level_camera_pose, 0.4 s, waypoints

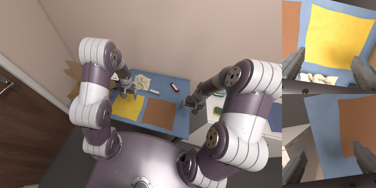R 312 644 316, 0 100 -1, -97 0 25, 94. L -93 639 422, -1 100 1, -97 -1 25, 94. Base. Camera 1634, 0 82 57, 100 0 0
R578661329500600499403500525094 L477660356499600501403499525094 B500500500

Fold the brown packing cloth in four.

R577661329500600499403500525094 L476660356500600501403499525094 B506486490
